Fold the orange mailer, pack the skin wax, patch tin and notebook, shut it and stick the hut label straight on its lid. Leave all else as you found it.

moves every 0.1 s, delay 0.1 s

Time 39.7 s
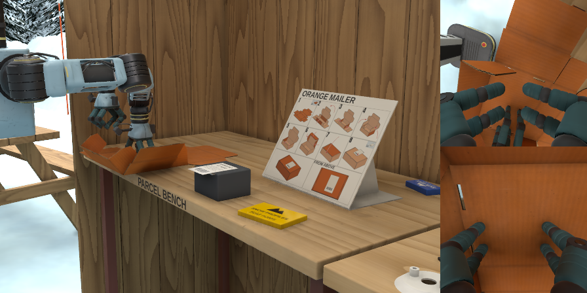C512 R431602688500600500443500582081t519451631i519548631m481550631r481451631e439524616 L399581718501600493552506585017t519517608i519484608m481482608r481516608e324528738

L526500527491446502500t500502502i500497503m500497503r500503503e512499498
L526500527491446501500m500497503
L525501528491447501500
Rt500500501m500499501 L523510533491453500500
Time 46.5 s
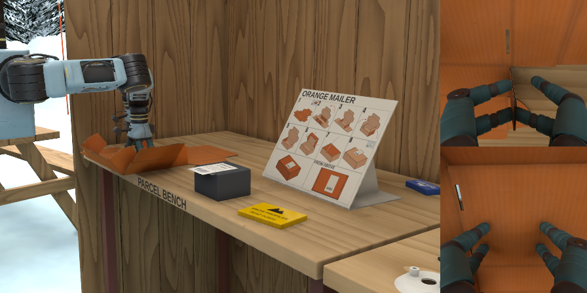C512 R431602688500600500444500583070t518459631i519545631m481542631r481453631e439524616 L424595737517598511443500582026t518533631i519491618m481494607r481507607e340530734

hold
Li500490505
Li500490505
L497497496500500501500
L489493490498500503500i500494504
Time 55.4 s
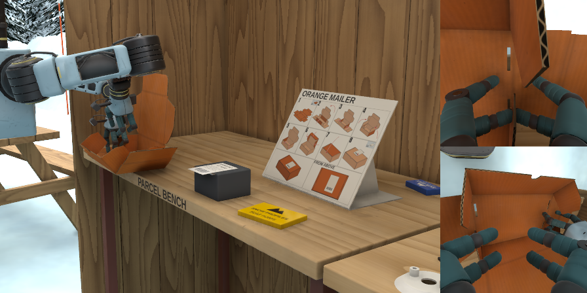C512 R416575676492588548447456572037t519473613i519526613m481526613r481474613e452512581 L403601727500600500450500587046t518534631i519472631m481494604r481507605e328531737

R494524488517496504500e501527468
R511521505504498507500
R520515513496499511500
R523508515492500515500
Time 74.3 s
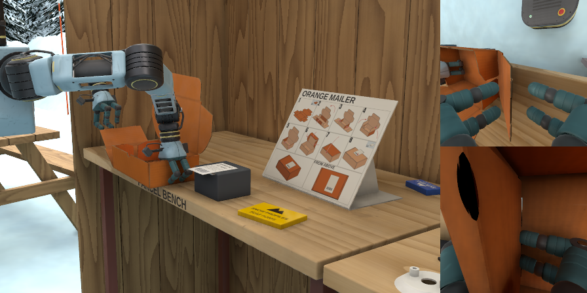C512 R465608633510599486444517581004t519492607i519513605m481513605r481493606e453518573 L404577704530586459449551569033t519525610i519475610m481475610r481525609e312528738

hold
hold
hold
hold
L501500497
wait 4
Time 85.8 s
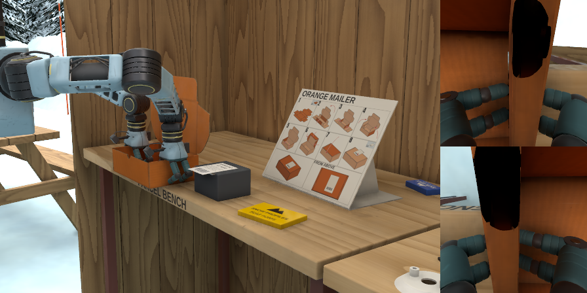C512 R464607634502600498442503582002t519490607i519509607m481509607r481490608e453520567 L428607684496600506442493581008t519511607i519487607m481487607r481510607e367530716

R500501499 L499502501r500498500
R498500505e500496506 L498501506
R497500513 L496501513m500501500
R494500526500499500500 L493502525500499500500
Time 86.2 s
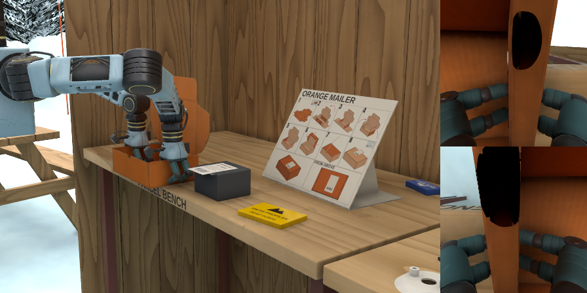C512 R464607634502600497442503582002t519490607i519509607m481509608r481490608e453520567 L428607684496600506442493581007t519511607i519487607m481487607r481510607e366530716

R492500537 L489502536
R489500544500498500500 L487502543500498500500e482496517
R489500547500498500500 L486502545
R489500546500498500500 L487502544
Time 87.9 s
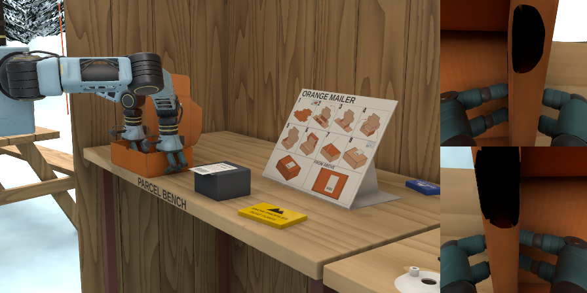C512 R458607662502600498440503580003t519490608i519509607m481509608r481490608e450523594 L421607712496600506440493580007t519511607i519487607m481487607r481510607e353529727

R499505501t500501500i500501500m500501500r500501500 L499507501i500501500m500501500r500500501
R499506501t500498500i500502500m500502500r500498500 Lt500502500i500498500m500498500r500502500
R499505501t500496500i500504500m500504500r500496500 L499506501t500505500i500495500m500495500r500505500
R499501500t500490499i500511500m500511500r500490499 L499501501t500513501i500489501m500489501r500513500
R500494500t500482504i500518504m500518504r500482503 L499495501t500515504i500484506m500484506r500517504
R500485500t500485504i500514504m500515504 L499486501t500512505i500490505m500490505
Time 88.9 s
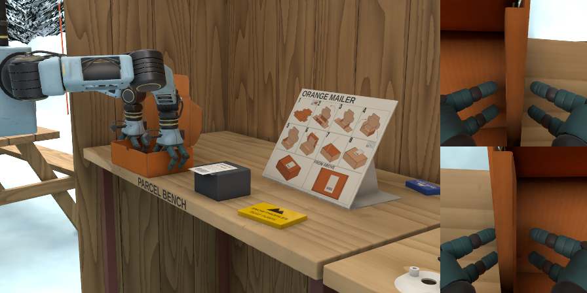C512 R458602663502600497440503580039t519472612i519527612m481528612r481472612e451520592 L421602712495600506440492580039t519528613i519472612m481473612r481527612e352526728

hold
hold
hold
R499486499t500489511i500513514m500514514r500487514 L498486499t500512511i500486515m500486515r500514515e501492501
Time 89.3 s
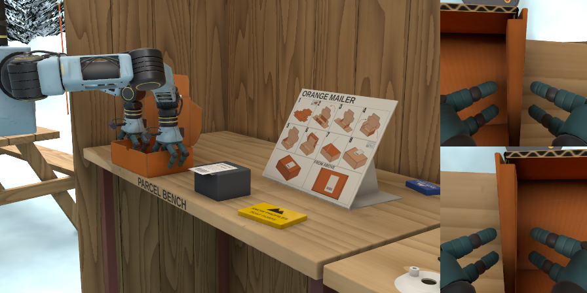C512 R458601663502600497440504580040t519472612i519528613m481528612r481472612e451520592 L421601712495600506440492580039t519528613i519472612m481472612r481528612e352526728

R499471499t500485517i500515517m500515517r500485517e499485497 L498471499t500524518i500473519m500473519r500527519e498483502
R499453498i500512513e499477494 L497452500t500531516i500473516m500473516r500527516
R497444494500499500500m500505506e499473488 L493442500500501500500
R491445477500497501500e501473472 L476442502499505500500i500488501m500488501r500512501
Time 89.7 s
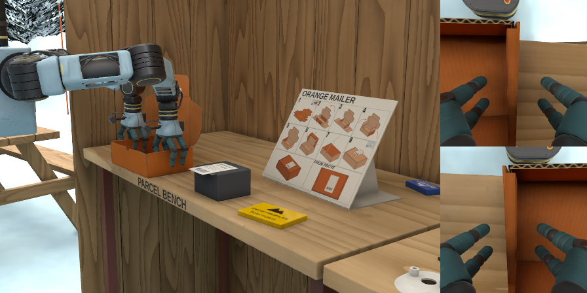C512 R458594663502600497440504580067t519458627i519541627m481542627r481459627e451516591 L421594712495600506440492580084t519551630i519450630m481450630r481550630e351521729

R485452458500494501500 L456448502498510499500t500503500i500493500m500493500r500507500
R479462441500492501500 L439456504497513499500
R475468433501490501500 L430461504496515499500
R474471429500489501500 L427464504496516499500
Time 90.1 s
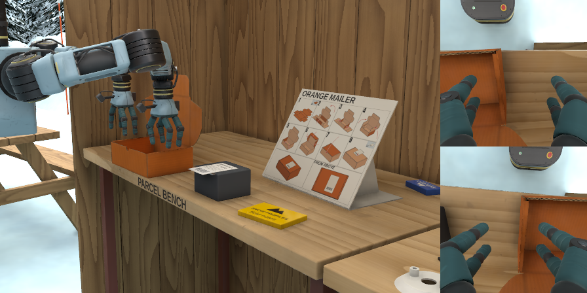C512 R455577652502600498436503576070t519457629i519543629m481543629r481457629e451507578 L410576713498600505447495584107t519562631i519439631m481438631r481562631e338514734

R474472428500489502500e487500427 L429466504496516500500
R475473429500490502500e481504429 L439471504497514500500
R476475432500490502500e476508432 L451477503498511500500
R479478441499492501500 L469486502499507501500
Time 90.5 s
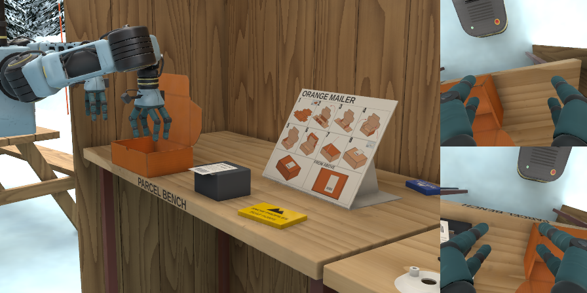C512 R447568629501600500427501568069t519457629i519543629m481543629r481457629e448507553 L387565714501600501462499593108t519562631i519438631m481438631r481562631e314513737

R483483452499493501500 L484493501499504501500
R489490470
hold
R498499495
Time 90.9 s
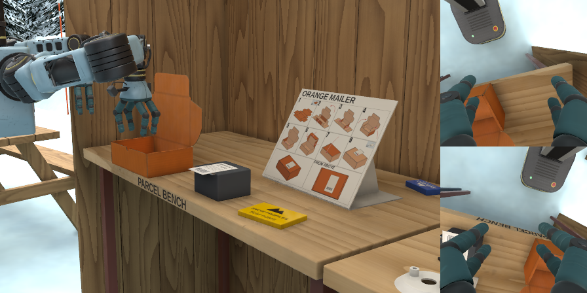C512 R441561612501600501422500562069t519457629i519543629m481543629r481457629e441511535 L379561715501600500468500595108t519562631i519438631m481438631r481562631e307514737

hold
hold
hold
R499498499 L499498499
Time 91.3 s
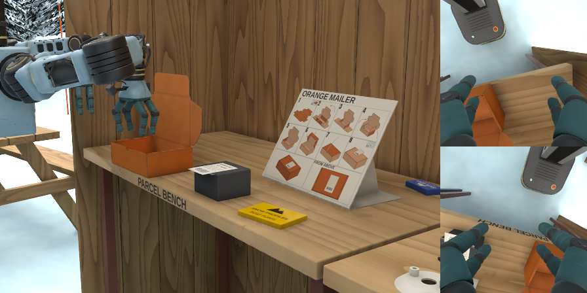C512 R441561611500600500421500562069t519457629i519543629m481543629r481457629e440511535 L380561715500600500468500595108t519562631i519438631m481438631r481562631e307514737

R499494499e501494501 L499494499e501493500
R499487499e501488501 L499488499e501486500
R499480499e501479501 L499480499e501478500
R499473499e500473501 L499474499e501472500
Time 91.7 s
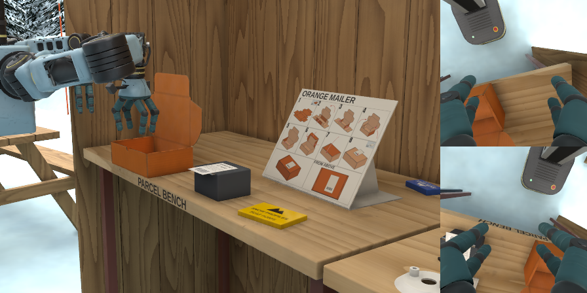C512 R441559611500600500421500562069t519457629i519543629m481543629r481457629e440510535 L380559715500600500468500595108t519562631i519438631m481438631r481562631e307512737

R499467500e500469501 L499467499e501470500
R499465500e500469501 L499465500e501470500
R499467500e500471501 L499466500e501471500
R499472499e500473501 L499471500e501473500
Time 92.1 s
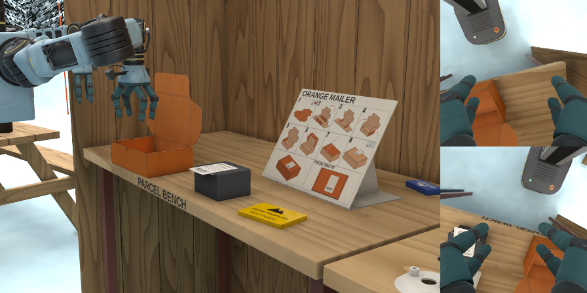C512 R441550611500600500421500562069t519457629i519543629m481543629r481457629e440501535 L380550715500600500468500595108t519562631i519438631m481438631r481562631e307503737

R499473499e500474501 L499473499e501474500
R499474499e501475501 L499475499e501475500
R499473499e501474501 L499474499e501474500
R499473500e501473501 L499473499e501472500
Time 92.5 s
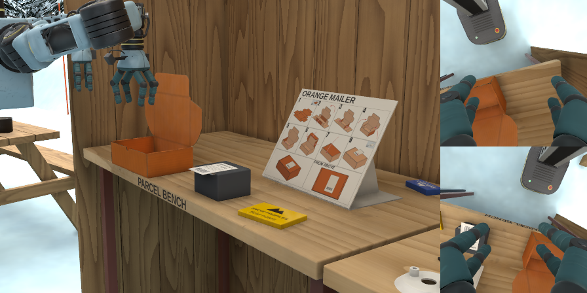C512 R441540611500600500421500562069t519457629i519543629m481543629r481457629e440492535 L380540715500600500468500595108t519562631i519438631m481438631r481562631e307494737

R499474500e500472501 L499473499e501472500
R499476500e500474501 L499475499e501474500
R499476499e500476500 L499476500e501476500
R499475499e500476500 L499476500e501477500
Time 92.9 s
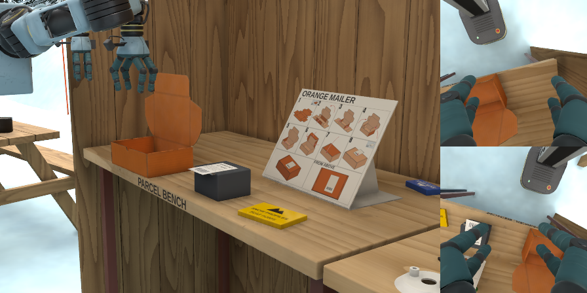C512 R441532611500600500421500562069t519457629i519543629m481543629r481457629e440483535 L379532715500600500468500595108t519562631i519438631m481438631r481562631e307485737

R499476499e500477500 L499476500e501477500
R499478499e501477501 L499478499e501478500
R499478499e501476501 L499478499e501476500
R499480499e501475500 L499480499e501476501
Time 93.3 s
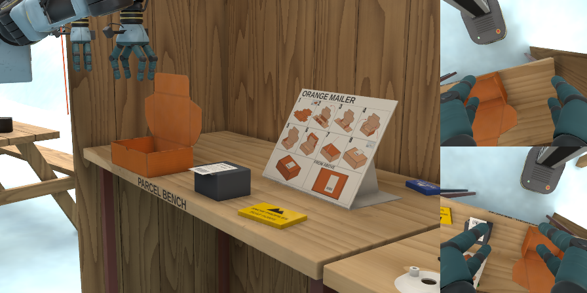C512 R441524611500600500421500562069t519457629i519543629m481543629r481457629e440475535 L380524715500600500468500595108t519562631i519438631m481438631r481562631e307478737

R499485499e501481500 L499485499e500481500
hold
hold
hold
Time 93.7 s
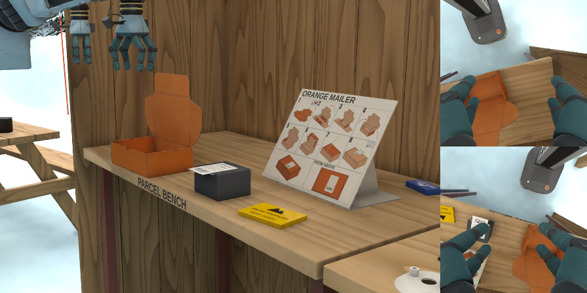C512 R441519611500600500421500562069t519457629i519543629m481543629r481457629e440469535 L380519715500600500468500595108t519562631i519438631m481438631r481562631e307471737

hold
B503497498
B510490495
B519480490
B528470485
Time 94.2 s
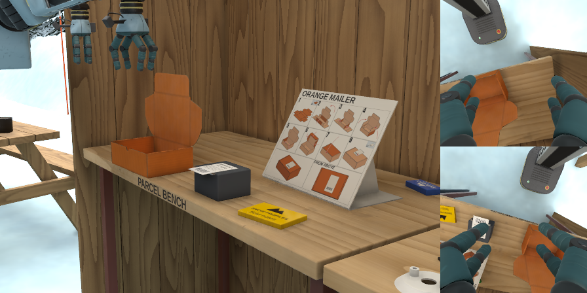C512 R441518610501600500422501562069t519457629i519543629m481543629r481457629e442469534 L381519714501600500469501595108t519562631i519438631m481438631r481562631e309471737

B535462481
B541456478
B545452477
R499499500 B546451476
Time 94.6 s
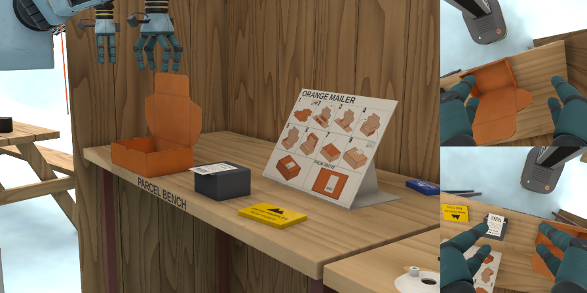C512 R462519601500600500425500566069t519457629i519543629m481543629r481457629e457469524 L407519707500600500474500596108t519562631i519438631m481438631r481562631e335471734

B545452476
B543454476
B539458479
B533465482
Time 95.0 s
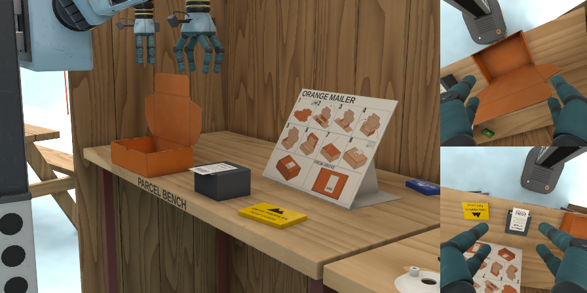C512 R488519587500600500429500571069t519457629i519543629m481543629r481457629e477469511 L440519697500600500480500598108t519562631i519438631m481438631r481562631e370471728

B525474487
B516483491
B507493496
B506499494
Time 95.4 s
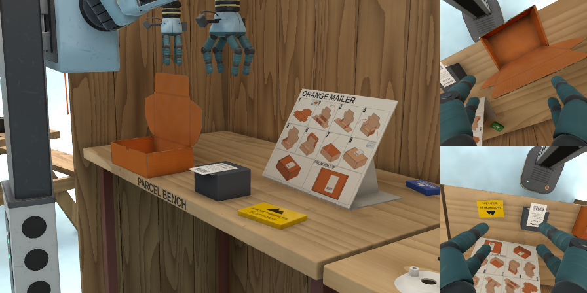C512 R503519576500600500432500574069t519457629i519543629m481543629r481457629e489469502 L460519688499600500484500599108t519562631i519438631m481438631r481562631e390471723

B513501485
B524501473
B534500462
B543500453
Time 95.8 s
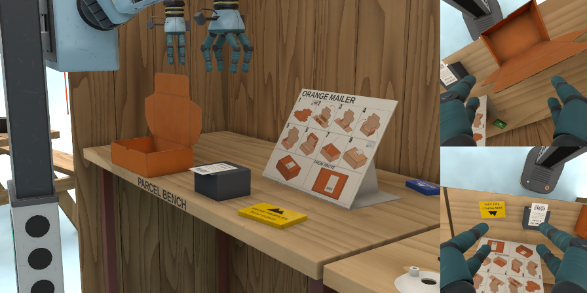C512 R503518575501600500435501576069t519457629i519543629m481543629r481457629e490469500 L465518689501600500488500599108t519562631i519438631m481438631r481562631e400471725

B549499446
B553499441
B555499439
B554499439
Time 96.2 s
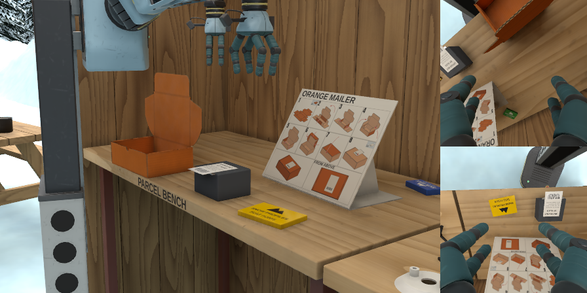C512 R520519567500600500447500585069t519457629i519543629m481543629r481457629e493469496 L499519686500600500503500600108t519562631i519438631m481438631r481562631e437471731

B552499441
B548499446
B542499453
B534500462
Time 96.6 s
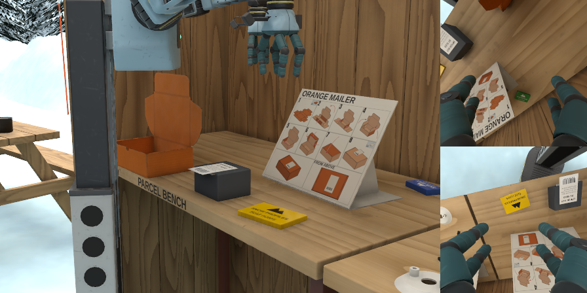C512 R533519556500600500462500593069t519457629i519543629m481543629r481457629e494469490 L532519676500600500520500598108t519562631i519438631m481438631r481562631e479471732

B525500472
B515500483
hold
hold
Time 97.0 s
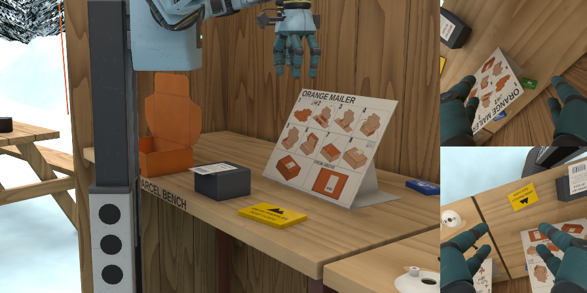C512 R540519549500600500471500596069t519457629i519543629m481543629r481457629e495469486 L549519669500600500528500596108t519562631i519438631m481438631r481562631e501471729

hold
hold
hold
hold
